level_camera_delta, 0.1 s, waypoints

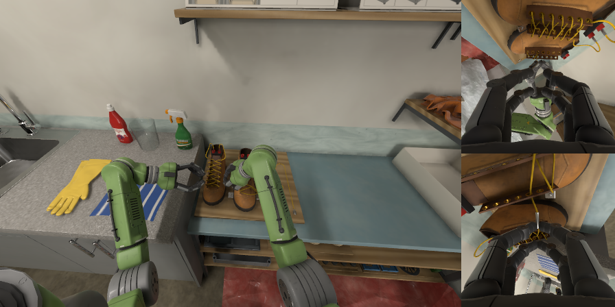R 0 554 460, -36 83 42, -20 38 -91, 1, tips 18 -9 146, 18 8 146, -18 4 147, -18 -7 146. L -113 505 422, 85 44 28, 1 -55 83, 14, tips 18 15 147, 18 -15 146, -18 -14 146, -18 15 146. Base. Camera 727, 0 67 74, 100 -1 0

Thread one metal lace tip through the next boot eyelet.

R509469497491497525499t500506498i500491496m500489495r500510496 L512468508483501486501t500501499i500500500m500500500r500500500 B499499500
